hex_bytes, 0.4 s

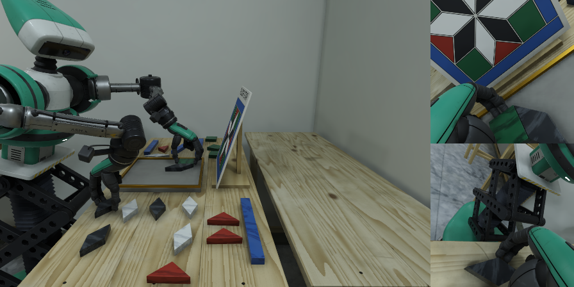R -276 337 634, 0 100 0, -82 0 57, 44, tips 15 17 124, 24 75 126, 7 77 125, -10 40 66, -22 39 59. L -101 322 923, 0 100 0, -100 0 -1, 49, tips 16 -14 125, 24 -78 125, 6 -78 125, -10 -43 56, -22 -41 51. Base. Camera 1155, 0 27 96, 100 0 0

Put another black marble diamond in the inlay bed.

800800800800800800CBC80D8727E97FB7B77EF7FA7C37F08018037EF80A8017E68008008008008008006827FC8A080880679680680379E809800800800800800800800800800
